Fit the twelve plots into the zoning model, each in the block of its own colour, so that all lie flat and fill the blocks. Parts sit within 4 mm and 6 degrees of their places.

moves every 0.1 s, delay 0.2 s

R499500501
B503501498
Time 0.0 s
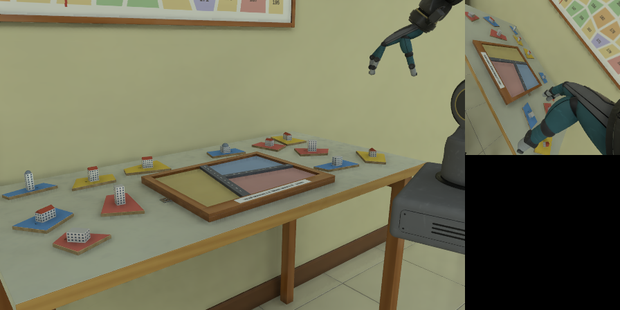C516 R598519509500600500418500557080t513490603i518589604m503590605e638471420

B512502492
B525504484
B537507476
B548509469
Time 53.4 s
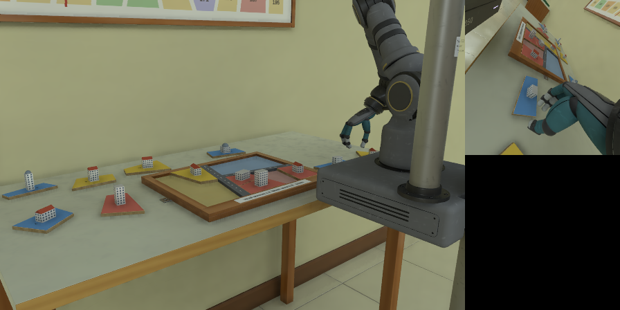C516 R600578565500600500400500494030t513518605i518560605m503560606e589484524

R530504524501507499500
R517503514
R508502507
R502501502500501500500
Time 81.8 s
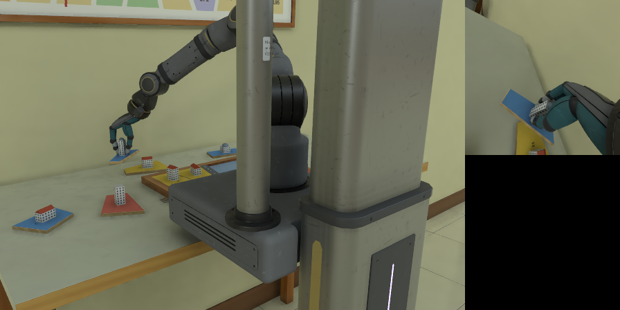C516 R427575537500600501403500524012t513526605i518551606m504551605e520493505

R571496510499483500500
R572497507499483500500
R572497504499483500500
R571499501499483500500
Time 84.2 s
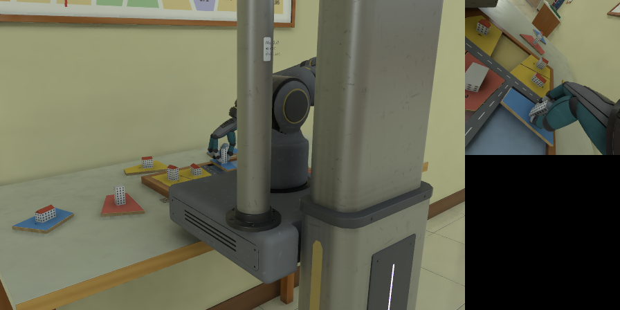C516 R493582539500600500404500473012t514526605i518551606m504551605e568512494

R496506499e501507502
R494504497e500504502
R492502496
R492502495
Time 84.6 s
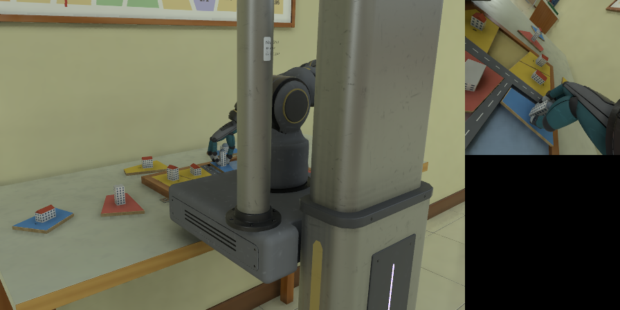C516 R492584539500600500403500475012t514526605i518551606m504551605e568513494

R494502497
R496502498
hold
hold
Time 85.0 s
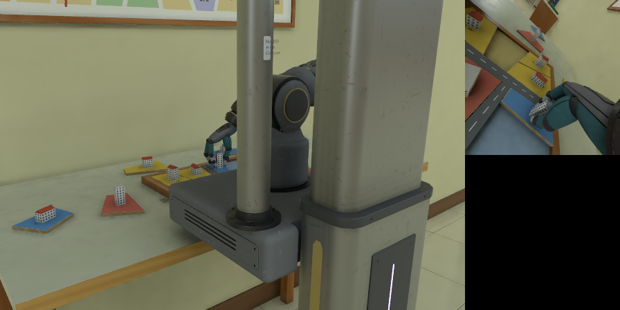C516 R490585537500600500403500475012t514526605i518551606m504551605e567513495

hold
R499501500t500503499i500499499
Rt500501500i500501500
R499500500t500499500m500501500
R499495500t500499500i500502500m500502500
R499482500t500498500i500503500m500503500
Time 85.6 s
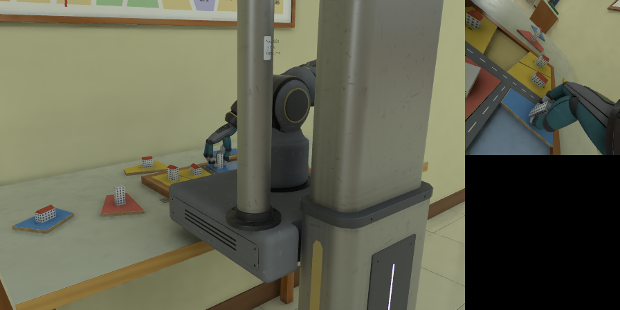C516 R490586537500600500403500475014t513524605i518551605m504550605e567513495

R500470500t500498500i500504500m500504500
R500463500500501500500t500497499i500506500m500505500
R502465501t500499499i500503500m500502500
R507474501500503500500t500497500i500505500m500505501
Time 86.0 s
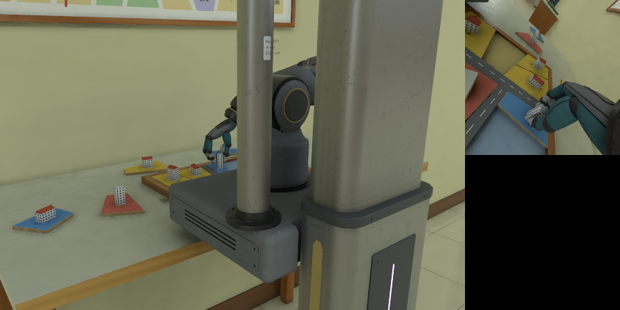C516 R489579537500600501403500475019t513522605i518554605m504554605e567509493

R515483503499506500500t500498500
R527492505499511500500m500503500
R538497508500515500500
R548502509500519500500i499500500
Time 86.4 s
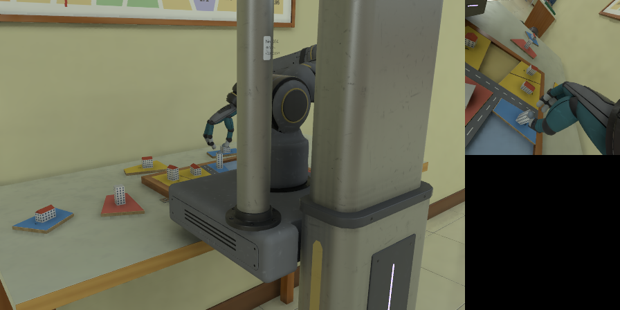C516 R493571538500600500402500479026t513520605i518559605m504558606e569505489

R556505510500522500500e522501464
R560507511500524500500
R561507512500525500500
R561507512500525500500
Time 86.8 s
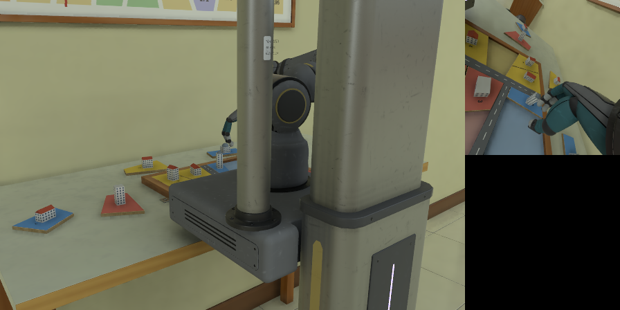C516 R509571541500600500400500502027t513519605i517559605m504559605e576505477

R561507512500525500500
R562507511500524500500
R562507511500524500500
R562507511500524499500
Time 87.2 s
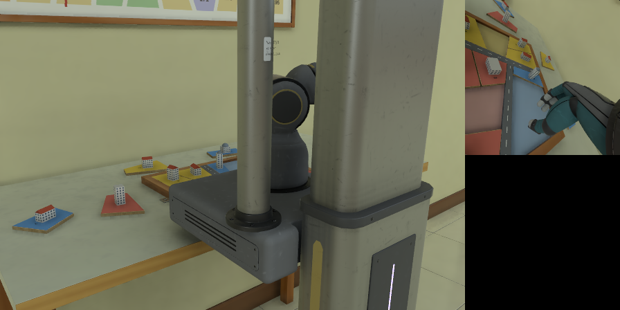C516 R530574545500600500405499531027t513519605i517559605m504559605e580505467

R561507512500525499500
R561507512500525499500e504504487
R561507512500525500500
R560507511500524500500
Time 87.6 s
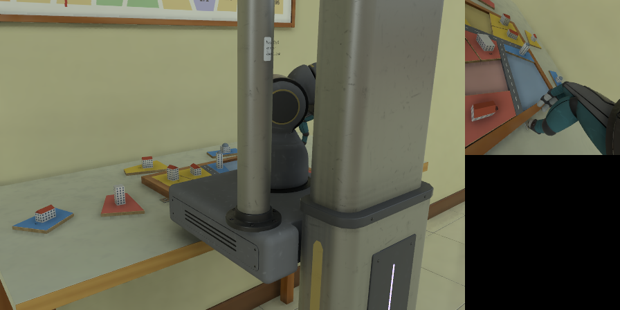C516 R551576548500600500418500557027t513519605i517559605m504559605e582506461

R557507510500523500500
R547506509500519499500
R536506507500515499500
R521504505
